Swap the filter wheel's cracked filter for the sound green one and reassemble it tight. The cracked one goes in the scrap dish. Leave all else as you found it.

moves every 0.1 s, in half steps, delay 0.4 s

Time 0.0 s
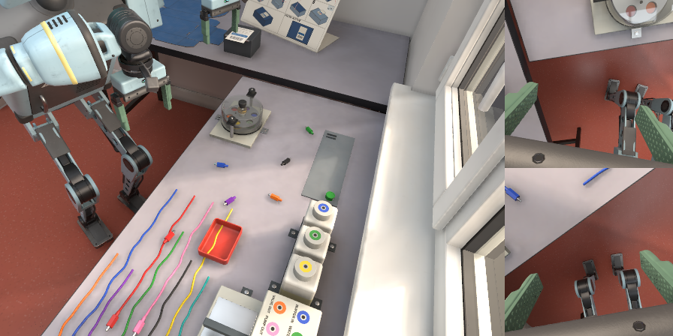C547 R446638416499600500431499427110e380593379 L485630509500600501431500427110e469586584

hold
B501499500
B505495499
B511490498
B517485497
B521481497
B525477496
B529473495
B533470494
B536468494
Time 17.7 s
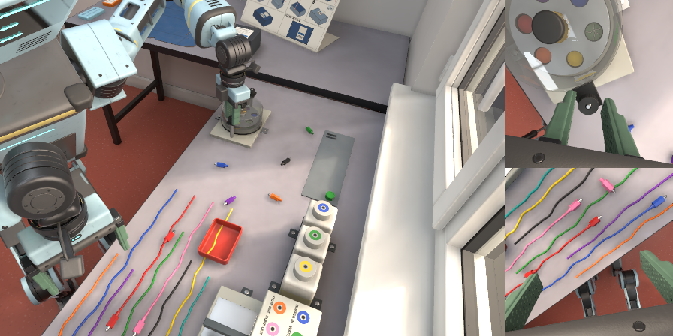C547 R443638318499600500426500433110e374593286 L497665450500600500532500405029e448589506

L500500500500616500500
L500500500502616500500e502518506
L500500500502616500500
L500500500500616500500
L500500500500616500500e500518506
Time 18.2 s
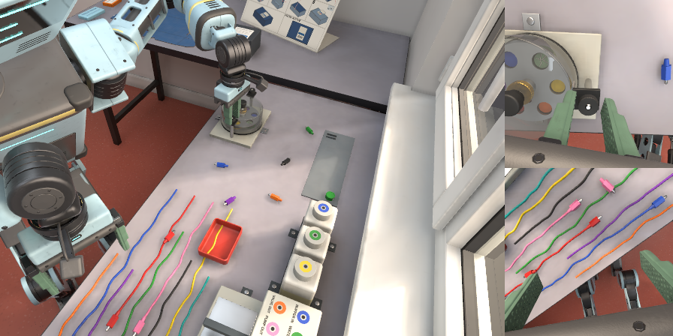C547 R443639318499600500426499433110e374593286 L497665450500600500430500429029e448593508

L500500500500618500500
L500500500500616500500
L500500500500616500500e500514504
L500500500500618500500
L500500500500616498500e500516504
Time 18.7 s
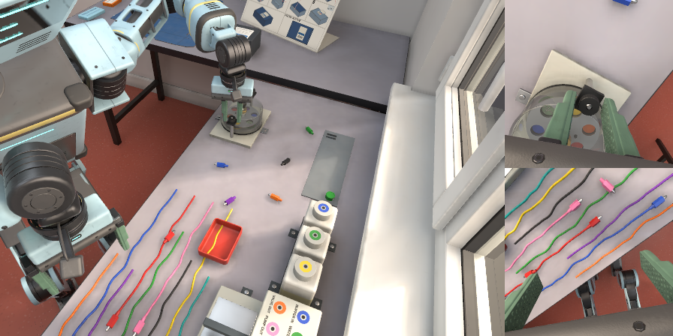C547 R443638318499600500426500433110e374593286 L497665450500600500405500530029e449598510

L500500500500618498500
L500500500500616500500e502512502
L500502500502618500500
L500500500500600500470e500510502
L500500500500518500500
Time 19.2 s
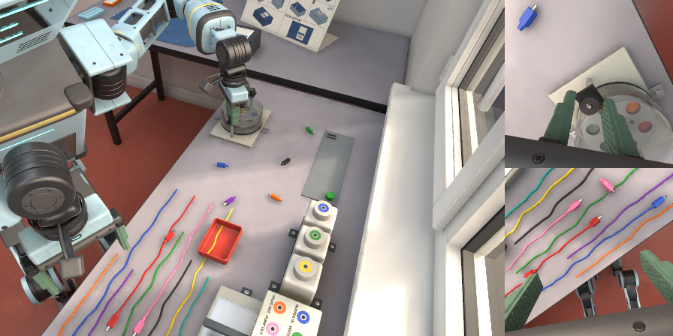C547 R443638318499600500426500433110e374593286 L497665450500600500484500599029e449602511

L500500500500432500500e500498500
L500500500500390500500
L500500500500382500500
L500500500500384500500e498488498
L500500498500384500500
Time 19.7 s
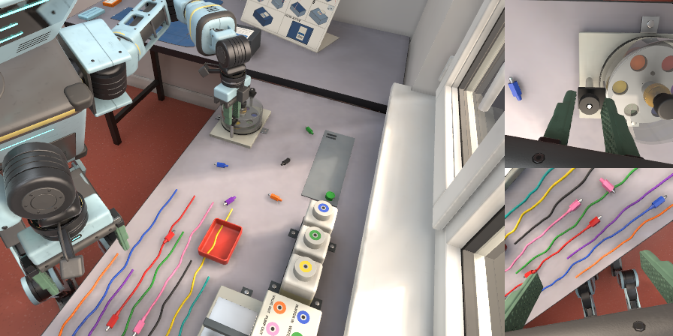C547 R443638318499600500426499433110e374593286 L497665450500600500543500590029e449603511

L500500498500384500500e498490500
L500500498498384500500
L500500498498382500500
L500500498498384500500e498488496
L500500498498384500500
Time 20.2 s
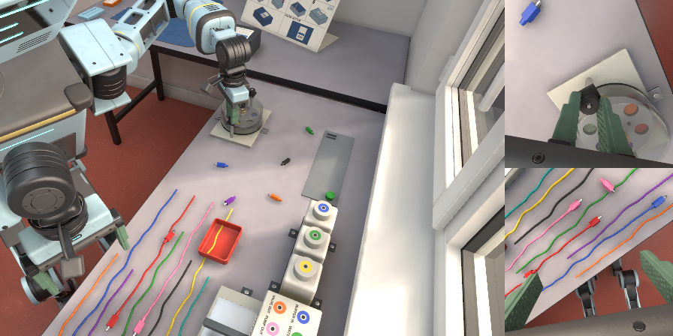C547 R443638318499600500426499433110e374593286 L497665451500600500439500579020e449599510

L500500498500384500500e498486498
L500500498500382500500
L500500498500382500500e498486498
L502500498500382500500
L502500498500384500500
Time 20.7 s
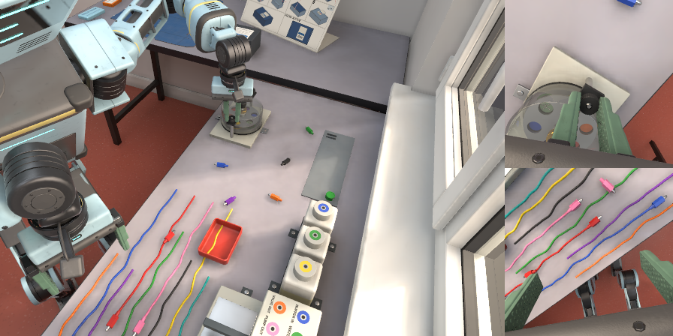C547 R443638318499600500426499433110e374593286 L497665451500600500402500481020e449595509

L502500498500382498500e498482494
L502500500500384498500
L502500500500384498500
L502500500500382500500e502482492
L502500500500382500500
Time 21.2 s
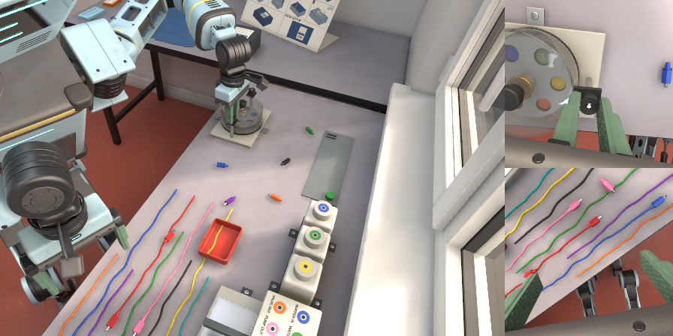C547 R443638318499600500426499433110e374593286 L497665451499600500473500404020e448590507

L502500500500382498500
L502500500500384498500e497478490
L502500500500382500500
L502500500498384500500
L500500500500392500500e497476488
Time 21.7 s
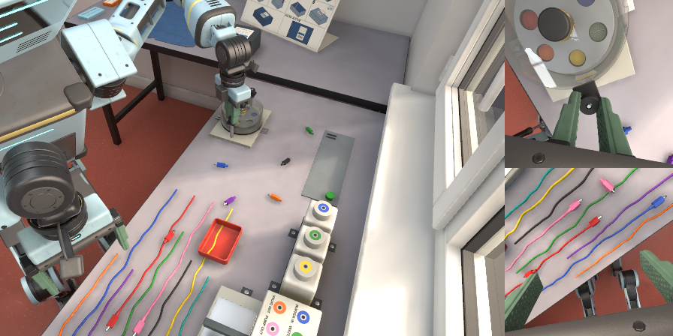C547 R443638318499600500426499433110e374593286 L497665450500600500574500432020e448584504

L500500500500432500500
hold
hold
L500500500500500500500
hold
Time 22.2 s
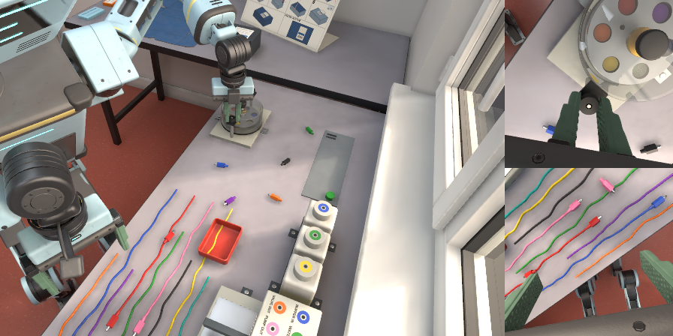C547 R443639318499600500426499433110e374593286 L497665450500600500596500529020e448579501

L500500500500508500510
L500500500500550500500
L500500500500594500500
L500500500500612500500e499528516
L500500500500616500500
L500500500500616500500
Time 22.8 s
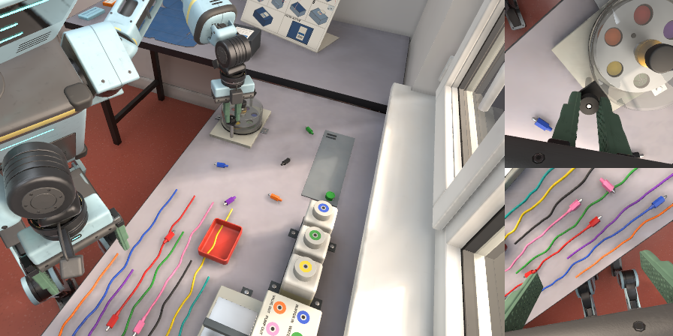C547 R443638318499600500426499433110e374593286 L497665450500600500597500526029e448579502

L500500500500618500500e501524512
L500500500500616500500
L500500500500618498500e501524510
L500500500502618498500
L500500500502618500500e502522508
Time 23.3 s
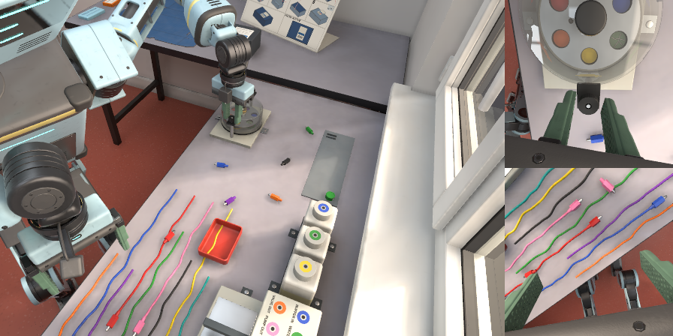C547 R443638318499600500426500433110e374593286 L497665450500600500570500429030e448586505

L500500500500616500500
L500500500500616500500
L500500500502618500500e504518506
L500500500502616500500
L500500500500616500500e500518506
